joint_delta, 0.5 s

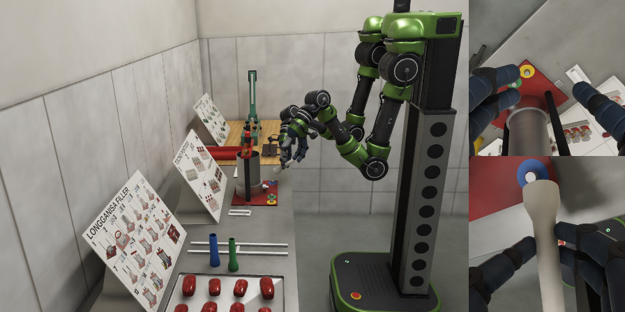R joints -22 8 110 35 -86 135, 488 23 895, 4 10 -99, -26 -96 -11, 12, tips 0 -15 145, 12 14 147, -12 12 146. L joints 5 5 142 -26 -100 -154, 464 305 1040, 21 5 -98, 70 69 18, 45, tips 0 32 146, 12 -31 146, -12 -31 147. Torso joints 607. Base. Camera 499 1653 1567, 12 -93 -36, -99 -11 -5

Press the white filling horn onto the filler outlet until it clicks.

R257424432216841395488t500520491i500482492m500485493 L500500499500501500501t500500500i500500500m500500500 B500500500
